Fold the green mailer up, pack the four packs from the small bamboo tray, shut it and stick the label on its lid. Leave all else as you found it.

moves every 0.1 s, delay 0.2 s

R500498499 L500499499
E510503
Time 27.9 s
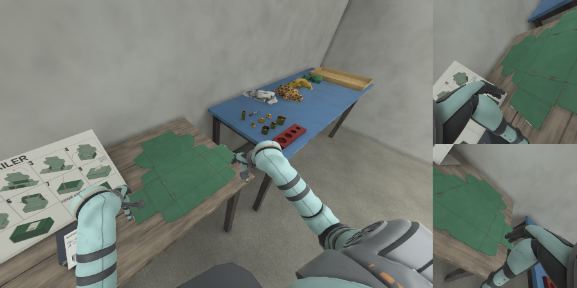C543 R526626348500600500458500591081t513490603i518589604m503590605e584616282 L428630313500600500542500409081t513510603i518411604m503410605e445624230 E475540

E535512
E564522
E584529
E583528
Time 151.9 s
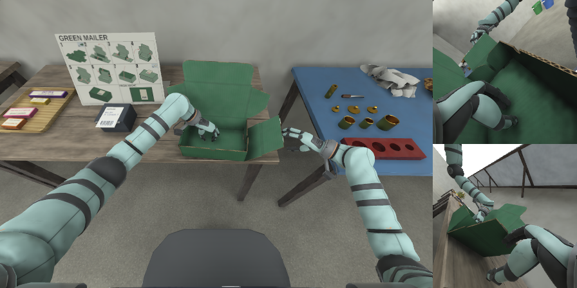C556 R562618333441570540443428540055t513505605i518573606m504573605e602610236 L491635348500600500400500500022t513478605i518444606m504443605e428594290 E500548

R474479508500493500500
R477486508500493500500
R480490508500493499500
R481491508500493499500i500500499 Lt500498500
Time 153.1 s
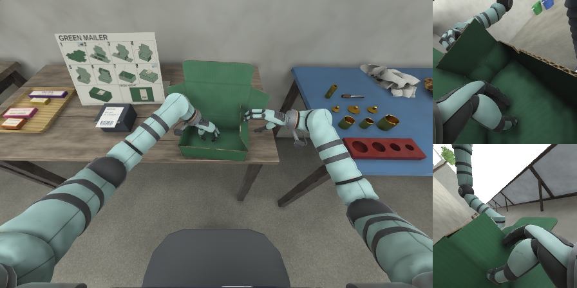C556 R530609344432571516431430516055t513505605i518573605m504573605e594604266 L491635347500600500400500500023t513478604i517443605m504443605e428594290 E500548

R492513506498497491500 Li501499501
R495512506498499489500
R497510504498500487500i500499500 Lt500498500
R497506502498501486500
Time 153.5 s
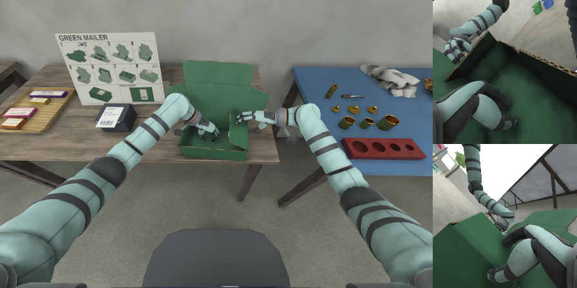C556 R526615347440579510422439513056t513505605i518574605m504574605e591602273 L491635347500600500400500500022t513478604i517443605m504444605e429594290 E500548

R497503501498501486500
R497503500497500485500m499498500
R496503500497500486500
R497504500498500488500m500498500
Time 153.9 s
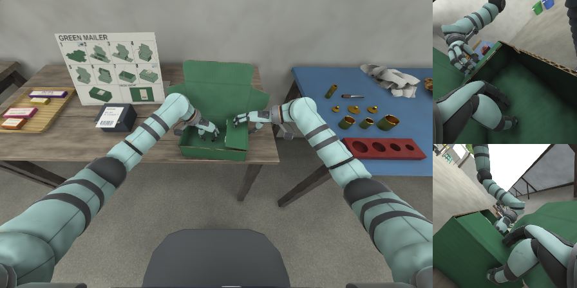C556 R526618348458590507411457515056t513505605i518573605m504574605e592597277 L491635347500600500400500500022t513478605i518443605m504444605e429594290 E500548

R497505500498500490500
R497505501498500490500 Li500499500
R497504500499500492500m500499500
Lt499497500
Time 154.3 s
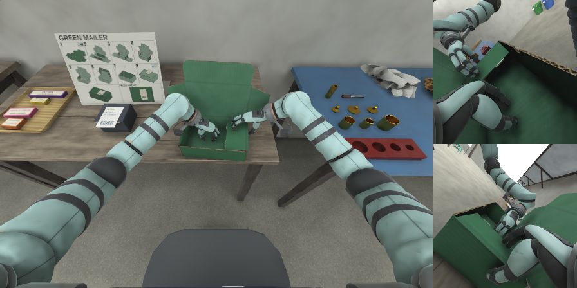C556 R525621347474597504405474516055t513505605i518573605m503573605e593593281 L491635347500600500400500500022t513478605i518443606m504444605e429594290 E500548

hold
hold
R502504500499498496500t500505500i500494500
R503508500498496492500t500511500i500488500
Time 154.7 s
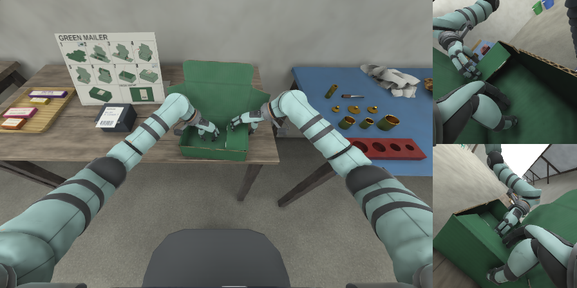C556 R525622348479598504404479516055t513505605i518573605m503572605e592591283 L491635347500600500400500500022t513478605i518443605m504444605e429594290 E500548

R503510500499497492500t500511500i500487500m501500500 Lt499498500
R503510499499499493500t500511500i500501500
R504510499499500494500t500503500i500497500m500498500
R503511500499500495500 Li500501500
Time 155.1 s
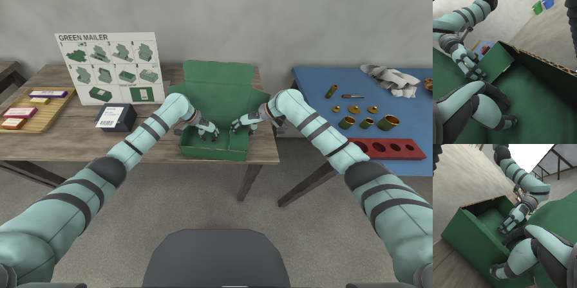C556 R526625347489599502401489513043t513514605i518566605m504572605e592590285 L491635347500600500400500500022t513477605i518443605m504444605e429594290 E500548

R501511500499500495500t500503499i500492500m500494500
R499510500500500495500m500494500 Lt499499499
R499509500500500496500t500504499i500493499
R500507500500500497500t500504499i500494499m500496499
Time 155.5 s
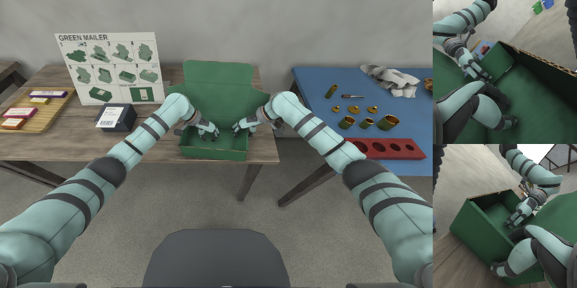C556 R527630347497600500401497513037t513518604i518565605m504569605e590589286 L491635347500600500400500500022t513478605i518443605m504444605e429594290 E500548

R500504500t501506499i500494499m500496499
Rt501507499
Rt501508499i500495500m500497500
Rt501509498i500495499m500497500
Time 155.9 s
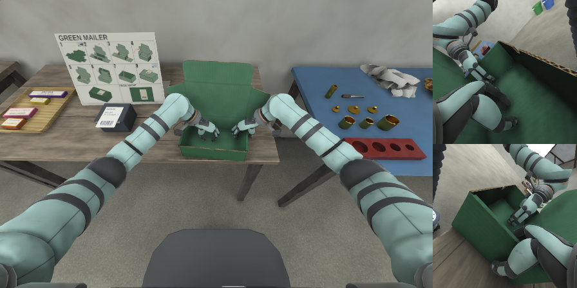C556 R527633347500600500401500513029t513520604i518560605m504563604e589590286 L491635347500600500400500500022t513479604i518444605m504444605e428594290 E500548

R499500499500500501500t501510498i500493499m500497500
R501499499500500506500t501512497i500492498m500497499 Lt499497500
R503498499501500511500t501513497i500492499m500497500
R504498499502500513500t501514496i499490498m500496499
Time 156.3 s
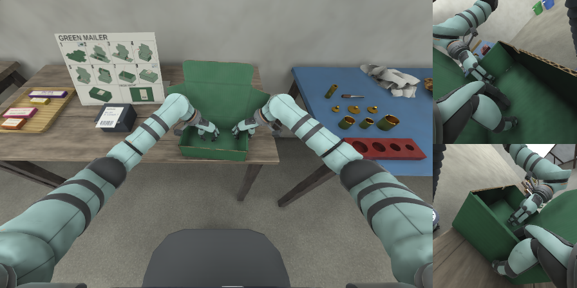C556 R527633347498600500401498513026t513521604i518559605m504561604e589590286 L491635347500600500400500500022t513479604i518444605m504444605e428594289 E500548

R505498499502500513500t501514497
R504499500501500509500t502515496i499488497m500495499
R503499500i500486496m500494498 Lt499497500
R502499500500500497500t502514496i500485496m500493498
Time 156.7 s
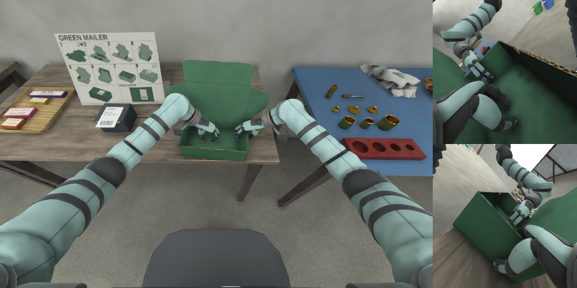C556 R528632347480598503403480512022t512525603i517560605m504561605e591594281 L491635347500600500400500500022t513478604i518443605m504444605e428594289 E500548

R501499500499500491500t502515495i500484495m500492497 Li501501500
R500500500498500488500
R500501500498500488500t502517494i499483495m500492498
R501501500499501492500t502518493i499483495m500492498 Lt499499500
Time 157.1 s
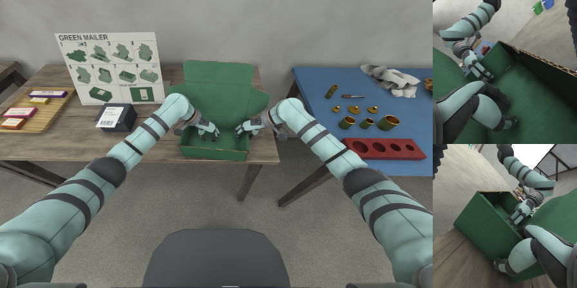C556 R529632347487599502402487513021t513526603i518559605m503560604e592593282 L492635347500600500400500500022t513477604i518443605m504444605e429594290 E500548

hold
hold
R500501500500500502500t503522491i499481494m500491498
R499500500501500507500 Li500502500
